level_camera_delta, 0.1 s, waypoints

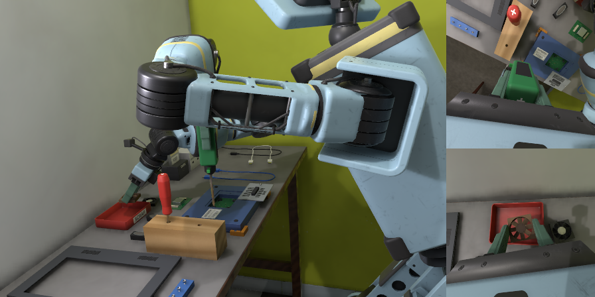R -316 449 1156, -60 80 11, 16 -2 99, 49. L -60 261 985, 0 100 -1, 10 1 100, 42. Base. Camera 520, -2 27 96, 100 9 0

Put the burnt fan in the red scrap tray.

R496530496500502500490 L501499501500500500491 B500500500
